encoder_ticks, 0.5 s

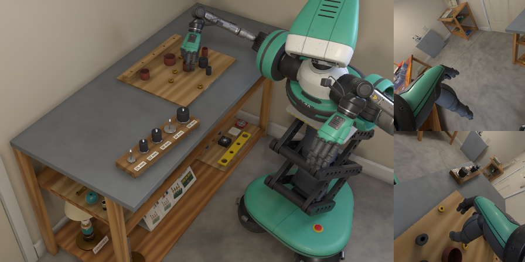R joints -40 35 91 107 104 -101 -59, 191 -573 99, 1 0 -100, 88 48 1, 56, tips 15 11 125, 24 82 125, 6 82 125, -10 40 66, -21 39 59. L joints 129 74 -69 125 91 -98 50, 441 250 309, 0 0 -100, -100 0 0, 96, tips 15 12 123, 21 -106 124, 4 -106 125, -13 -107 122, -28 -104 102. Torso joints 133. Base. Camera 1440 750 1337, -52 -54 -67, -73 69 1
1593,2451,3082,3270,3229,901,1372,56,15,11,125,24,82,125,6,82,125,-10,40,66,-21,39,59,3514,2895,1267,3474,3087,928,2620,96,15,12,123,21,-106,124,4,-106,125,-13,-107,122,-28,-104,102,133,0,0,2048

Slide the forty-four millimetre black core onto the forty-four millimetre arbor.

1486,2429,3143,3086,3271,820,1116,56,15,11,125,24,83,125,6,82,125,-10,40,66,-21,40,59,3515,2895,1267,3473,3087,928,2619,96,15,12,123,21,-106,124,4,-106,125,-13,-107,122,-28,-104,102,132,0,0,2048
